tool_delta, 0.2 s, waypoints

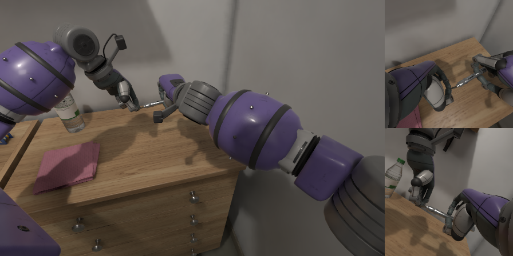R -82 298 480, -28 83 49, -30 -56 77, 1, tips 18 34 107, 20 55 109, 6 45 62, -10 43 56. L -160 316 449, 43 84 -33, 15 -42 -89, 0, tips 17 -39 106, 20 -51 108, 6 -44 68, -10 -42 59. Camera 454, 0 64 77, 100 0 0

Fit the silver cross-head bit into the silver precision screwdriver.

R500500500500500500499t501508496i501491494m500500500r500500500 L501500500t502496498i500504497m500500500r500500500
